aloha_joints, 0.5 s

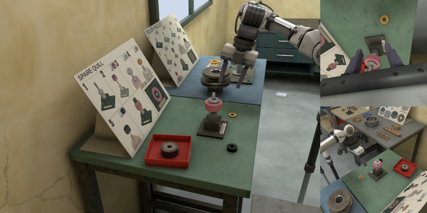R joints 57 104 -68 132 100 -91 8, 617 80 149, 28 5 -96, -90 35 -24, 53. Torso joints 587. Camera 820 976 545, 4 -88 -47, -100 -2 -6
[0.999, 1.811, -1.181, 2.299, 1.746, -1.583, 0.142, 0.48, 0.587]

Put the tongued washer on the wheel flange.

[1.021, 1.716, -1.392, 2.347, 1.680, -1.541, 0.127, 0.48, 0.585]
